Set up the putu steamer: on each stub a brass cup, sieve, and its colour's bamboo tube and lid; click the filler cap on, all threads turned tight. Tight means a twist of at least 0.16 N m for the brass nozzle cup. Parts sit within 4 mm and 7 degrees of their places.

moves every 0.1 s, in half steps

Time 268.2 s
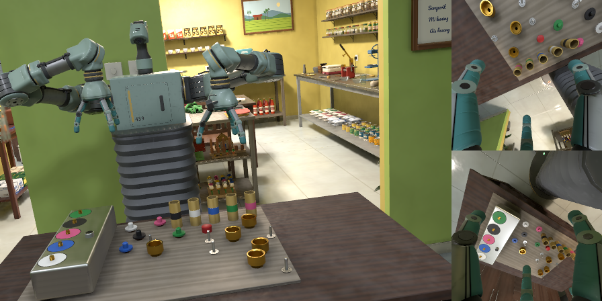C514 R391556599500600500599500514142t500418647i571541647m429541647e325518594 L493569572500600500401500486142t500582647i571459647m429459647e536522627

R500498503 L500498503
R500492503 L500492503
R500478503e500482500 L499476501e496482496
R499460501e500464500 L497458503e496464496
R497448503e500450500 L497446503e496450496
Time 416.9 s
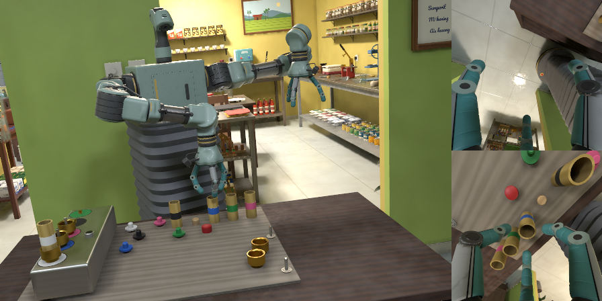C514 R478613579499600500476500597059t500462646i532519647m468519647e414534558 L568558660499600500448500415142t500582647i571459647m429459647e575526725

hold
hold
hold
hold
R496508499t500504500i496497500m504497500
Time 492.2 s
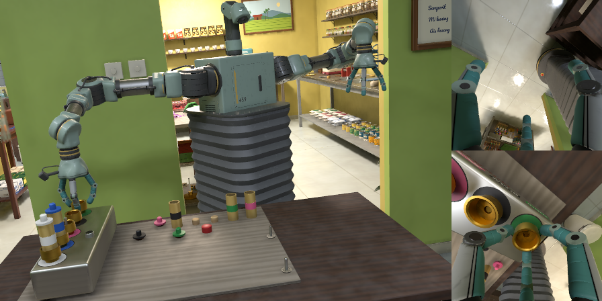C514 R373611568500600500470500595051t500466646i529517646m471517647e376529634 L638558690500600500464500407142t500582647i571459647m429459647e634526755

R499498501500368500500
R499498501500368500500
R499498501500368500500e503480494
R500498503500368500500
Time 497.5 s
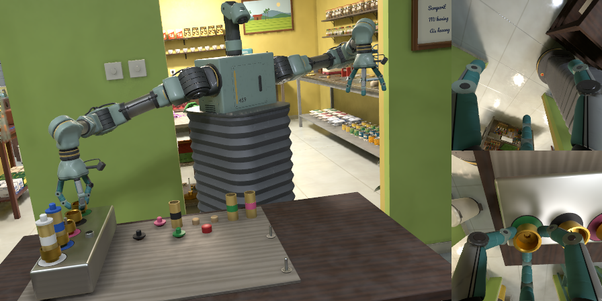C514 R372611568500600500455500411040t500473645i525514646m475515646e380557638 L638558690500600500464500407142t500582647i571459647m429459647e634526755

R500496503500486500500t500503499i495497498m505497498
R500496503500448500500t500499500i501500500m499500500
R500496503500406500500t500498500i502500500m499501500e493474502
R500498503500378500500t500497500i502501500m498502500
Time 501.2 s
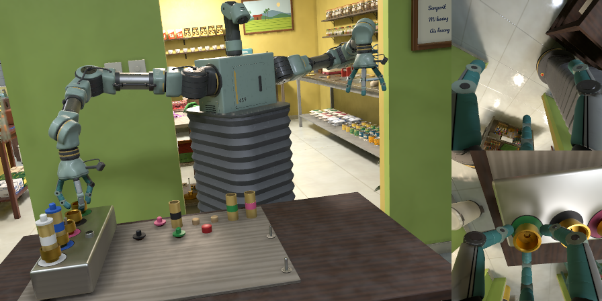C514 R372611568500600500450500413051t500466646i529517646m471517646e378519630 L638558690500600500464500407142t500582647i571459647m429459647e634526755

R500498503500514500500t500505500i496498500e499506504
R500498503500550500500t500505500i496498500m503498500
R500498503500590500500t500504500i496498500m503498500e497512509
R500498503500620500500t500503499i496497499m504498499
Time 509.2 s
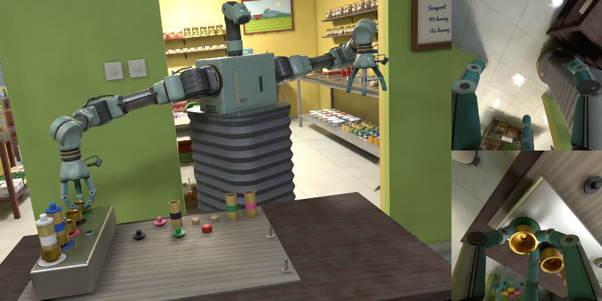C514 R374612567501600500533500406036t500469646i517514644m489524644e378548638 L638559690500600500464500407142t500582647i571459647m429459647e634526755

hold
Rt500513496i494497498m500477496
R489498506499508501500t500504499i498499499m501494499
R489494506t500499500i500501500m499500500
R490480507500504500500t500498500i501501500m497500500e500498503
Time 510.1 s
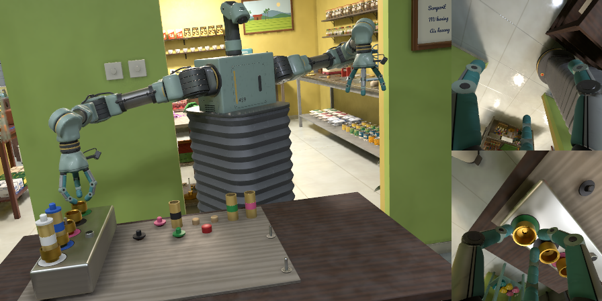C514 R375605568500600500538500408047t500464646i522517645m483527644e377545638 L638558690500600500464500407142t500582647i571459647m429459647e634526755

R610476479500454500500i508501502m489496502
R624492479500450500500i505500501m492494501
R627502478500450500500i503500501m495495501e508506450
R628508480501450499500
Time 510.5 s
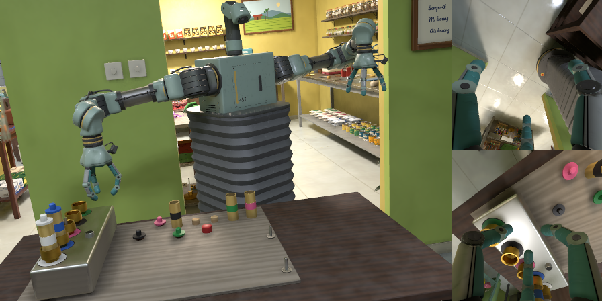C514 R396602564499600500563500422054t500465646i530518646m471520646e377543631 L638559690500600500464500407142t500582647i571459647m429459647e634526755

R627510478500450497500
R627510478499452499500
R628512477499452499500
R629512478500452500500t500499500
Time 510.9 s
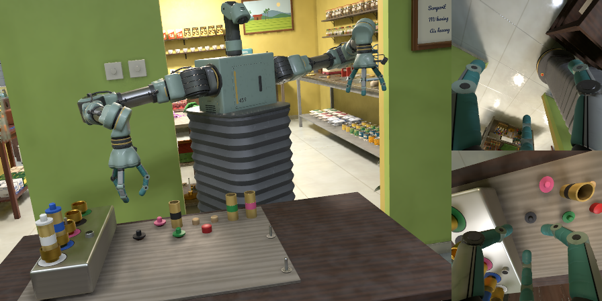C514 R419605559500600500583500445055t500465646i531518646m469518646e380543618 L638558690500600500464500407142t500582647i571459647m429459647e634526755

R628512480501450499500
R627512478500450497500
R627512478500450497500
R627512478499452499500
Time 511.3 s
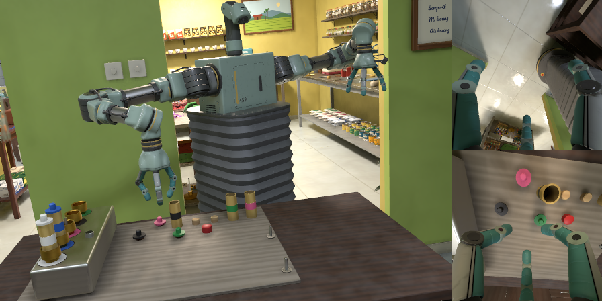C514 R442607555500600500596500473056t500464646i531518646m469518646e388538600 L638558690500600500464500407142t500582647i571459647m429459647e634526755

R627512478500452500500
R627512478500452500500
R627512478500450497500
R627512478500450497500
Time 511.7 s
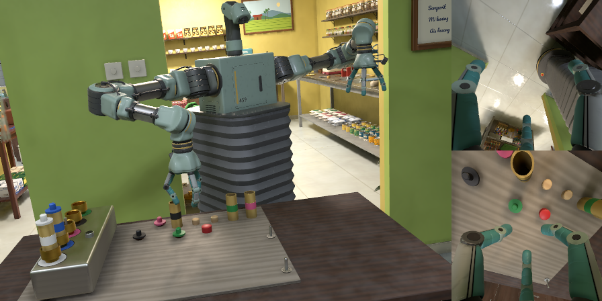C514 R465610551499600500600501503056t500464646i531518646m469518646e404531580 L638558690500600500464500407142t500582647i571459647m429459647e634526755

R628512480500450497500
R627512478499452499500
R627514478500450500500
R627514478500450500500
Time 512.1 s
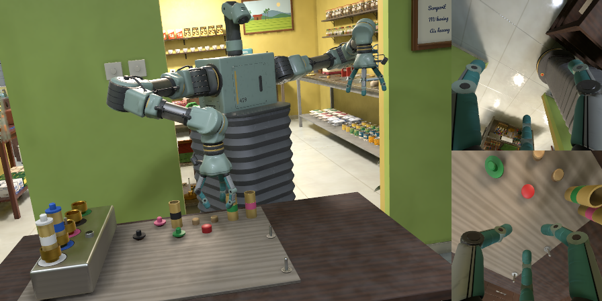C514 R485612547500600500596500529056t500464646i531518646m469518646e424528565 L638558690500600500464500407142t500582647i571459647m429459647e634526755

R627516478499450499500e632498446
R624522479499452499500e634502456
R617528480499452499500
R600536484501452499500
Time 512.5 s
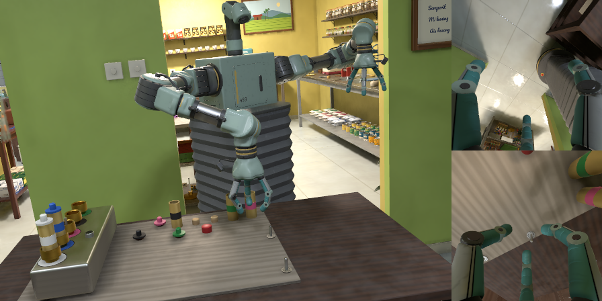C514 R510617542499600500580500560056t500464646i531518646m469518646e447528556 L638559690500600500464500407142t500582647i571459647m429459647e634526755

R577540487500452497500
R546540491499462499500
R523534496499474499500
R504520498499486499500
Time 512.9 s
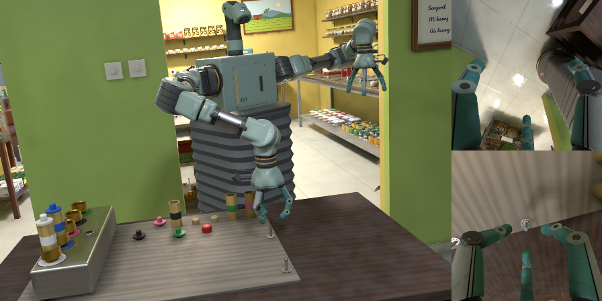C514 R521623541499600501565500576056t500464646i531518646m469518646e460532554 L638559690500600500464500407142t500582647i571459647m429459647e634526756

hold
hold
hold
R499498501
R499500501t500503500i497498500m503498500
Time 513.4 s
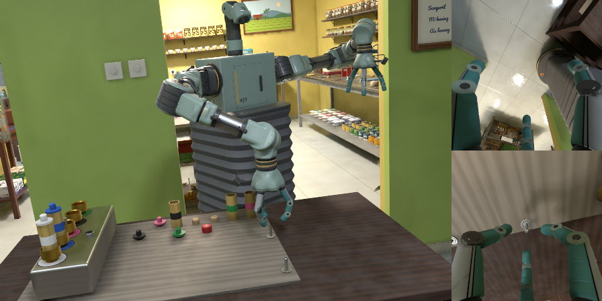C514 R521625540500600500561500579056t500464646i531518646m469518646e460533554 L638558690500600500464500407142t500582647i571459647m429459647e634526756

R497508500t500511500i490494500m510494500
R494516500t500511500m510494500
R494524500t500511500i490494500m510494500
R494526500i496497500m504497500
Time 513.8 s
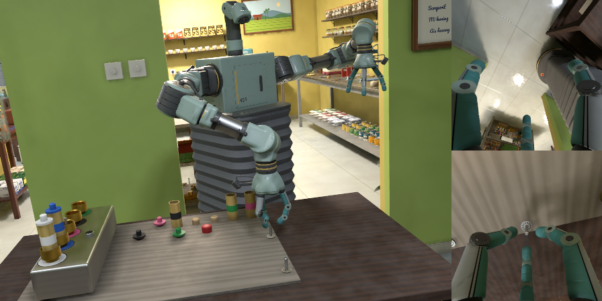C514 R521628540500600500561500579034t500475646i521513647m479513647e460535554 L638559690500600500464500407142t500582647i571459647m429459647e634526756

R496522502t500504499i494496498m506496498
R499516501t500502500i497498500m503498500
R499508501t500504500i496498500m504498500
Rt500503501i498499501m502499501
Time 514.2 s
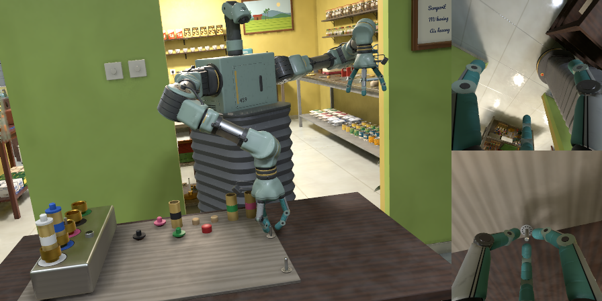C514 R520632540500600500561500579023t500480646i517509646m483510646e461537554 L638559690500600500464500407142t500582647i571459647m429459647e634526755

Rt500501500i497499499m503499499
Rt500507497i489494495m511494495
Rt500503499i497498499m503498499
Rt500506498i493496497m507496497
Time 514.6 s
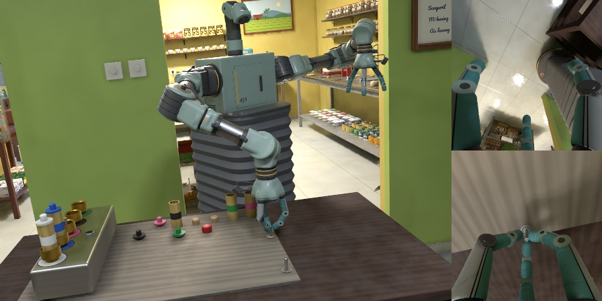C514 R520632540500600500561500579009t500485645i510506644m490506644e461537554 L638559690500600500464500407142t500582647i571459647m429459647e634526755

Rt500497502i506503503m495503503
R497498500
hold
hold
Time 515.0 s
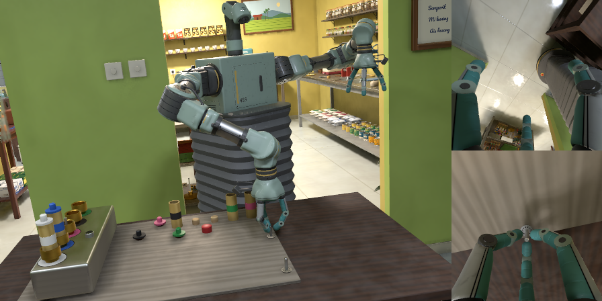C514 R520632540500600500561500579018t500483646i515508647m486508647e461537554 L638559690500600500464500407142t500582647i571459647m429459647e634526755

Rt500505500i496498500m504498500
Rt500505500
Rt500505500m504497500
Rt500505500i496497500m504497500
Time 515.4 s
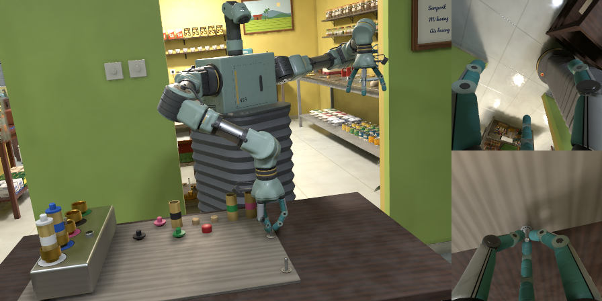C514 R520632540500600500561500579008t500488647i511506646m490506647e460537554 L638559690500600500464500407142t500582647i571459647m429459647e634526755

Rt500505500i496498500m504497500
Rt500505500i496498500m505497500
Rt500502499i497499498m503498498
Rt500504497i493496496m507496496
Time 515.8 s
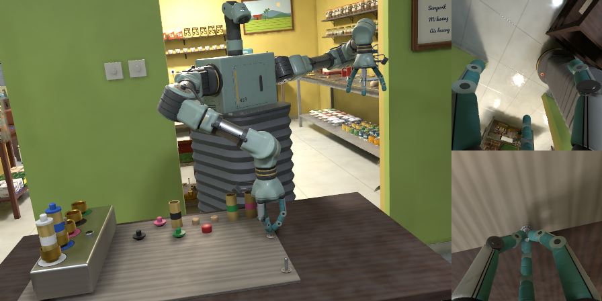C514 R520632540500600500561500579004t500490647i509506647m491505647e460537554 L638559690500600500464500407142t500582647i571459647m429459647e634526755

Rt500508495i489494493m511494493
R497498500t500509495i489493493m511494493
Rt500508496m511494493
Ri490494494
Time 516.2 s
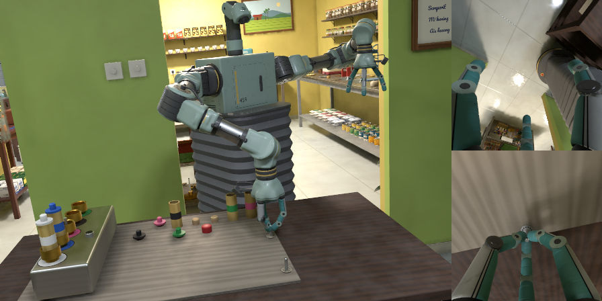C514 R520632540500600500561500579003t500491646i509505646m492504646e460537554 L638559690500600500464500407142t500582647i571459647m429459647e634526755

hold
hold
R493480502500502500500
R485462502500506500500
R456446503500512500500
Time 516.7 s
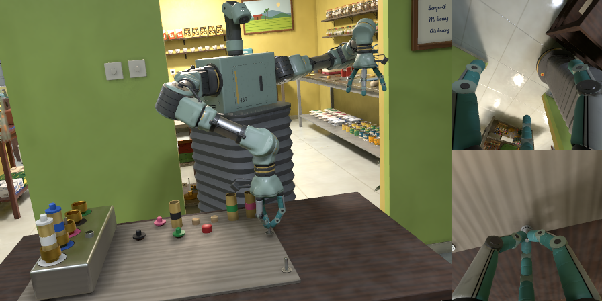C514 R519628540500600500563500578003t500491646i509505646m492504646e459536554 L638559690500600500464500407142t500582647i571459647m429459647e634526755

R424440506500518500500
R394442508500520500500
R379450510500522500500e386468528
R372458509500522500500
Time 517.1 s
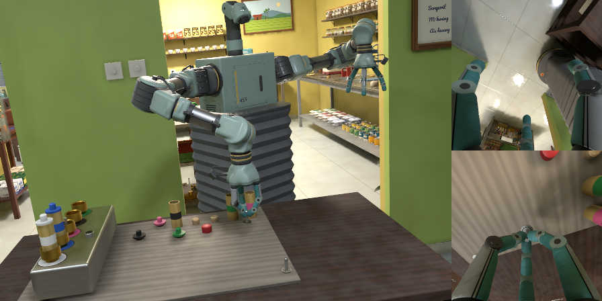C514 R501619541500600500572500569003t500491646i509505646m492504646e442530558 L638558690500600500464500407142t500582647i571459647m429459647e633526756

R370464507500522500500
R369466509501520501500
R370468510501520501500
R370470510501520501500
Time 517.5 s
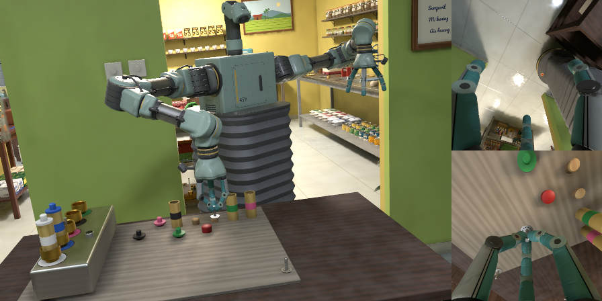C514 R481613542500600500580500561003t500491646i509505646m492504646e420528567 L638558690500600500464500407142t500582647i571459647m429459647e633526756

R369470509500522500500
R367470508500522500500
R369468509500522500500
R369470509501522501500
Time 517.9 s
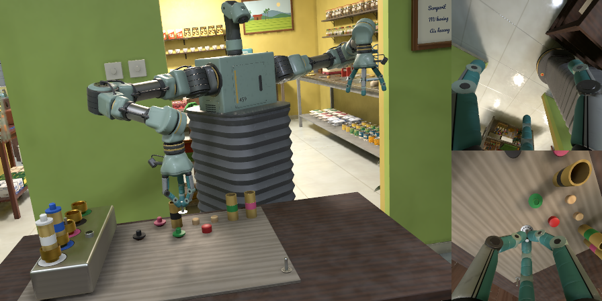C514 R454608544501600500588499548003t500491646i509505646m492504646e401531583 L638558690500600500464500407142t500582647i571459647m429459647e634526755

R370470510501522501500
R370470510500520500500
R369468509499520501500
R369468509499520501500e457524575
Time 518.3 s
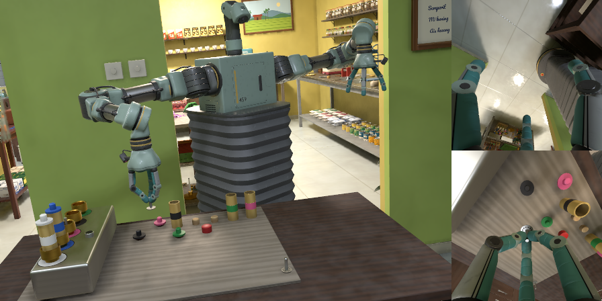C514 R431603545501600500593499536003t500491646i509505646m492504646e389537599 L638558690500600500464500407142t500582647i571459647m429459647e634525755

R369470509500522503500e464522571
R370470510501522501500
R369468509501522501500
R369470509500522500500
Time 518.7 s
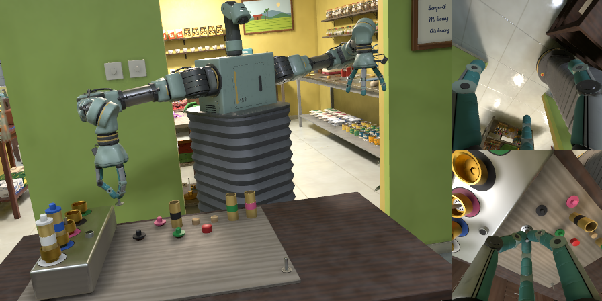C514 R411598546501600501597499525003t500491646i509505646m492504646e383540611 L638558690500600500464500407142t500582647i571459647m429459647e634526755

R367474510499522501500
R370478510499520501500
R373484510500520503500e492494520
R389498508501522501500
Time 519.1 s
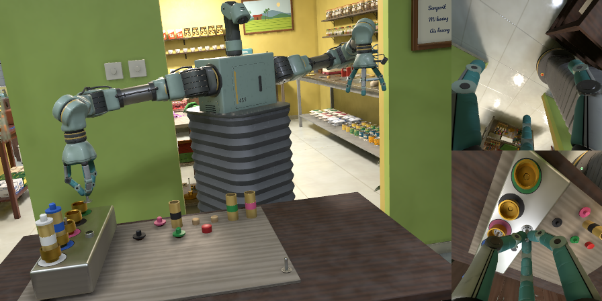C514 R388594548501600500599499512002t500491646i509505646m492504646e380538618 L638558690500600500464500407142t500582647i571459647m429459647e634526755

R408512508500520500500
R441522505499516501500
R469526504499512501500
R490518502
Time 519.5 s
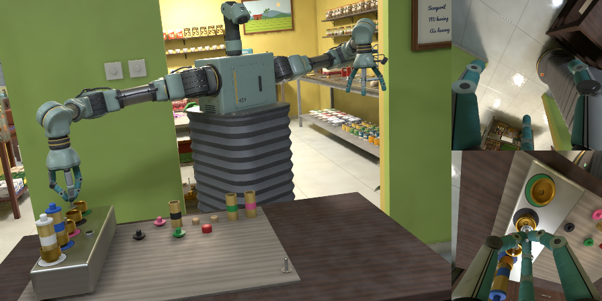C514 R375599548501600500600499501002t500491646i509505646m492504646e380539618 L638558690500600500464500407142t500582647i571459647m429459647e634526755

R497508503
R500500503
hold
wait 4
R502496504
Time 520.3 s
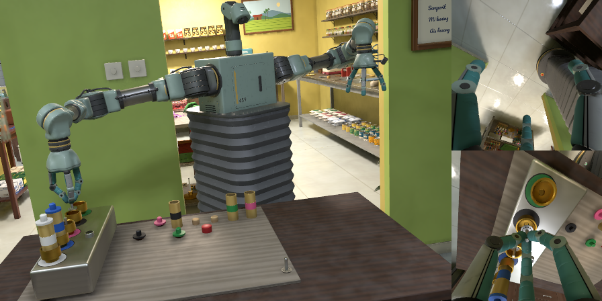C514 R375599548500600500600500500002t500491646i509505646m492504646e380540619 L638558690500600500464500407142t500582647i571459647m429459647e634526755

hold
hold
hold
R497508500
R496518499
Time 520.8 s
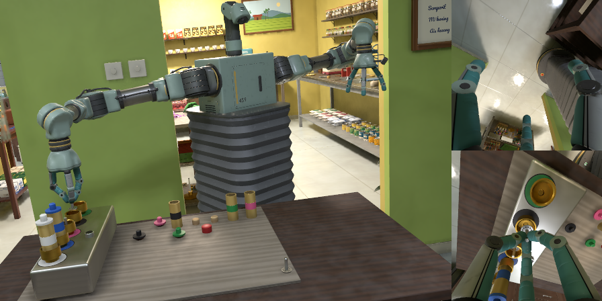C514 R375600549500600500600500500002t500491646i509505646m492504646e380540619 L638558690500600500464500407142t500582647i571459647m429459647e634526755

R497526497
R500528500
R500526503
R500520503
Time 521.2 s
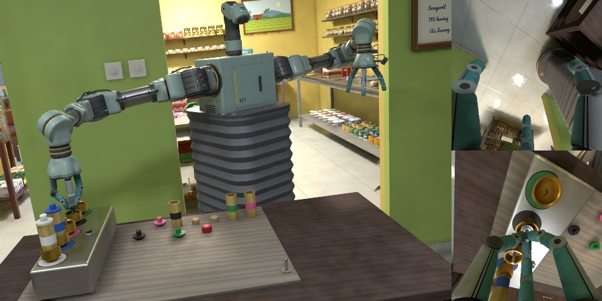C514 R375605548500600500600500500002t500491646i509505646m492504646e380541618 L638558690500600500464500407142t500582647i571459647m429459647e634526755

R499512504
R499506501
hold
R500500503
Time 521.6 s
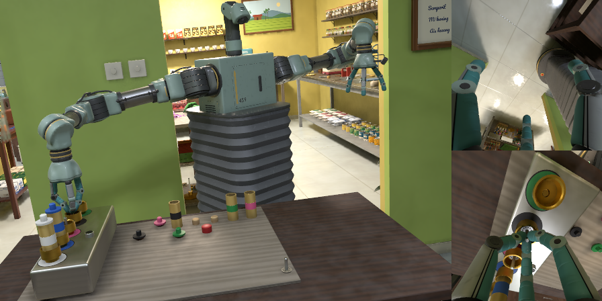C514 R374607548500600500600500500002t500491646i509505646m492504646e380542618 L638558690500600500464500407142t500582647i571459647m429459647e634526755

hold
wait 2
R499498501500504500500t500504498i495497497m506497497e501506499
R499498501500506500500t500499500i499500500m501500500e501508499
R499496501500506500500t500498500i501501500m499501500
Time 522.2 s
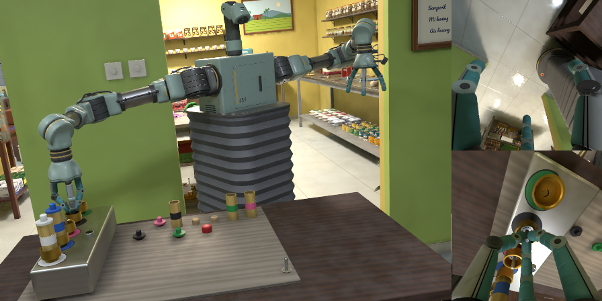C514 R374607548500600500600500499004t500490646i509505646m492504647e381543618 L638558690500600500464500407142t500582647i571459647m429459647e634526755

R500494503t500497500i502501500m498501500
R500480503500498500500t500497500i503502500m497502500
R503462503500492500500t500493500i507504500m493504500
R513444504500488500500t500485500i513508500m486508500
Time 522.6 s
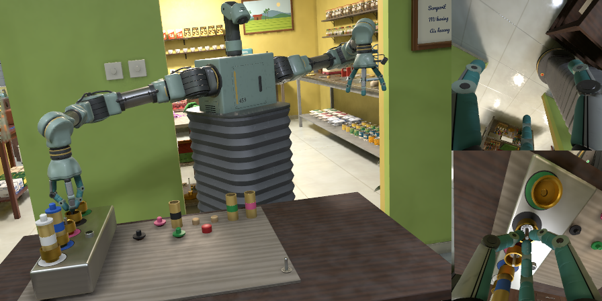C514 R374604548500600500600500499012t500486646i513507647m488506647e380542618 L638558690500600500464500407142t500582647i571459647m429459647e634526755

R530436506500482500500t500479500i519511500m480512500
R564444513500476500500t500481500i516510500m483510500e496484507
R594462519500470500500t500489500
R617480524500466500500
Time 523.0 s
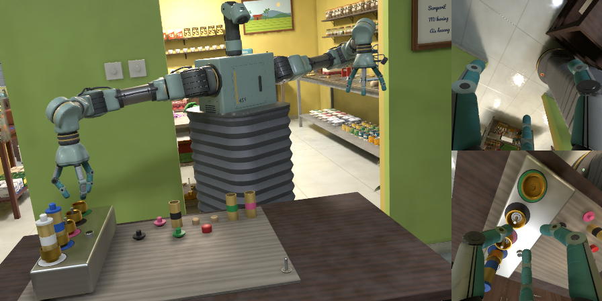C514 R384595550500600500599500513055t500464647i531518647m469518647e379538620 L638558690500600500464500407142t500582647i571459647m429459647e634526755

R627494528500466500500i502501500
R628502529500466500500e504508490
R630506531501466499500e506510481
R630508531501464499500e509512473
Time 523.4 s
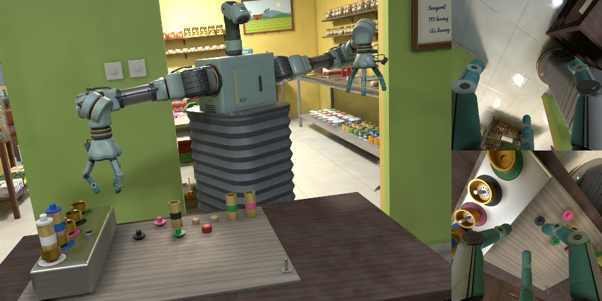C514 R407595554499600500594501533058t500463647i532519647m468518647e380539619 L638558690500600500464500407142t500582647i571459647m429459647e634526755

R630508531500464497500
R629508532500464497500
R629508532500466497500
R627510534501466499500
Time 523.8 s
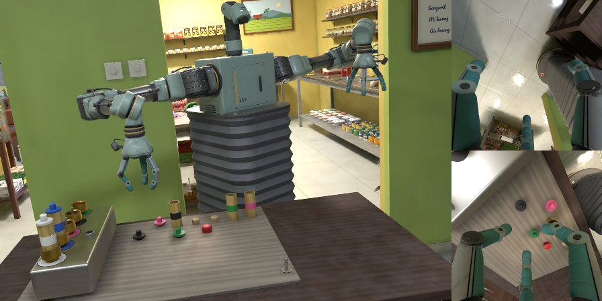C514 R430597560500600500585500553058t500463647i532519647m468519647e383539611 L638558690500600500464500407142t500582647i571459647m429459647e634526755

R627510534501466499500
R626510535500464500500
R627510536500464500500
R627510536501466499500
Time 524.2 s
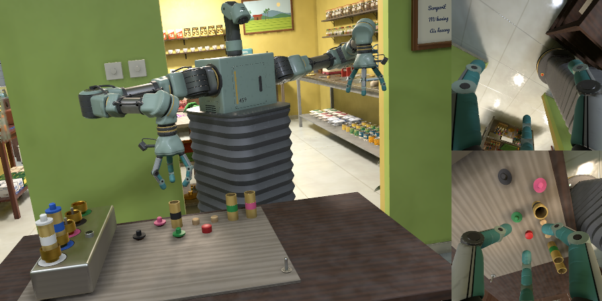C514 R450599564499600500573501568058t500463647i532519647m468519647e390535596 L638558690500600500464500407142t500582647i571459647m429459647e634526755

R627508536501466499500
R626510538500466497500e599468393
R626510541500464497500e615466394
R626512541500464497500e625468398
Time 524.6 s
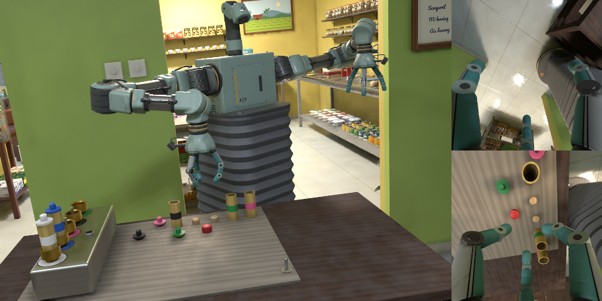C514 R476601572499600500555500584058t500463647i532519647m468519647e407530576 L638558690500600500464500407142t500582647i571459647m429459647e634525755

R623514541501464499500e642478406
R622518539500466500500e650488415
R616524540500466500500e650498430
R602532535500466497500
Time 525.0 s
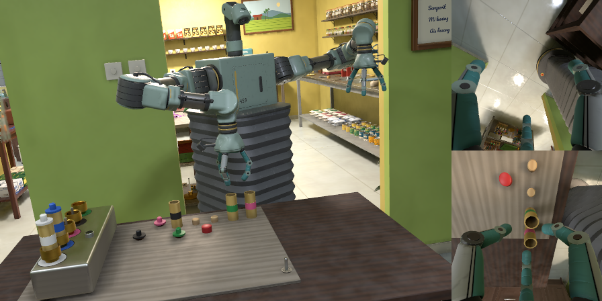C514 R495604578499600500538500592058t500463647i532519647m468519647e433527561 L638559690500600500464500407142t500582647i571459647m429459647e634526755

R579540527501466499500
R547540517501474499500
R522534509500482497500
R504522504500490497500
